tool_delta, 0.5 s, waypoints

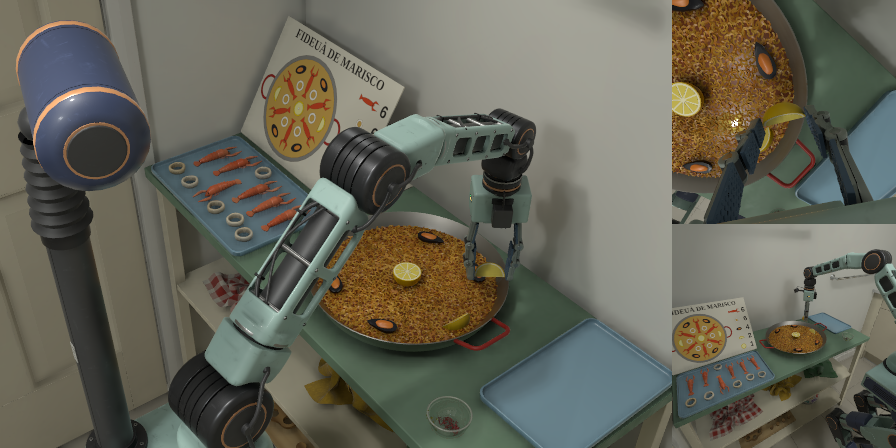R 277 1011 1175, 1 100 0, 100 -1 -3, 56. Base. Camera 1898, 0 61 79, 100 0 0

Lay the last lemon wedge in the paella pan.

R611342502501501442495 B500500500
